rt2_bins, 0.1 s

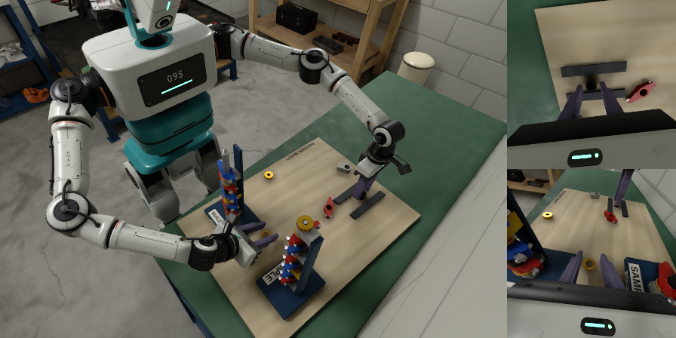R 536 7 39, 0 82 -58, 100 0 0, 43. L 630 347 39, 0 0 -100, 0 -100 0, 42. Base. Camera 832 -311 835, -49 43 -76, 66 76 1

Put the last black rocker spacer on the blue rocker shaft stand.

0 128 128 128 128 128 128 169 128 129 126 128 128 128 171 128 128 128
